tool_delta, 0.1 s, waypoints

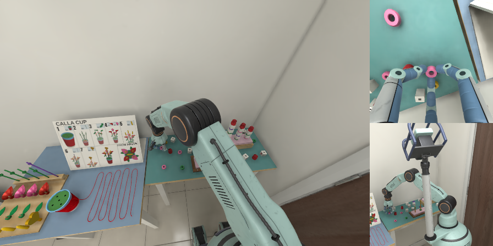R -150 685 442, -1 100 1, -61 -1 79, 21, tips 0 -19 146, 17 9 146, -16 9 146. Base. Camera 1523, 0 72 69, 100 0 0

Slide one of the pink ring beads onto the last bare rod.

R456430451502500500485t500504498i495497497m506497497 B500500500
